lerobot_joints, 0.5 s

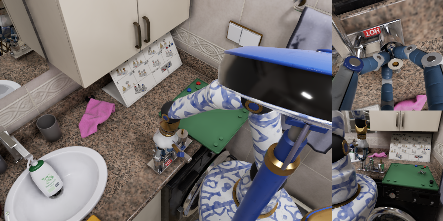R joints -52 13 -8 127 11 35 -43, 309 280 97, 2 13 -99, 18 97 13, 12, tips 0 -5 145, 18 9 146, -16 8 146. Torso joints 570. Base. Camera -260 428 1071, 61 -17 -77, -26 -97 1
{"j1.pos": -52.5, "j2.pos": 13.1, "j3.pos": -7.6, "j4.pos": 126.8, "j5.pos": 10.5, "j6.pos": 34.7, "j7.pos": -42.5, "grip.pos": 9, "thumb_x.pos": 0.0, "thumb_y.pos": -4.6, "thumb_z.pos": 144.9, "index_x.pos": 17.6, "index_y.pos": 9.2, "index_z.pos": 146.1, "middle_x.pos": -16.4, "middle_y.pos": 8.1, "middle_z.pos": 145.6, "t1.pos": 569.7, "forward.pos": 0.0, "left.pos": 0.0, "turn_left.pos": 0.0}

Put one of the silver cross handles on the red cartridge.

{"j1.pos": -52.2, "j2.pos": 13.8, "j3.pos": -7.3, "j4.pos": 127.2, "j5.pos": 11.0, "j6.pos": 33.5, "j7.pos": -43.0, "grip.pos": 0, "thumb_x.pos": 0.0, "thumb_y.pos": -2.2, "thumb_z.pos": 143.8, "index_x.pos": 5.6, "index_y.pos": 5.6, "index_z.pos": 141.1, "middle_x.pos": -4.3, "middle_y.pos": 5.0, "middle_z.pos": 140.1, "t1.pos": 569.8, "forward.pos": 0.0, "left.pos": 0.0, "turn_left.pos": 0.0}
